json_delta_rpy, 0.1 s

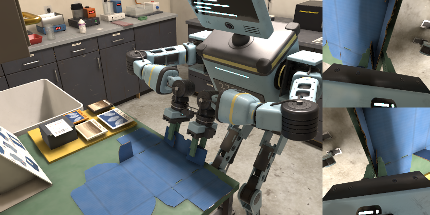R 451 -66 892, 31 -2 -95, 95 -5 31, 10. L 456 73 891, 30 -1 -95, -95 4 -30, 33. Base. Camera 1094 653 1562, -56 -68 -48, -75 66 -5

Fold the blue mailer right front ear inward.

{"right": {"grip": 0.00}, "left": {"position": {"x": 2.9, "y": 9.5, "z": 5.0}, "rotation": {"roll": 0.0, "pitch": -0.1, "yaw": 0.2}, "grip": 0.54}}
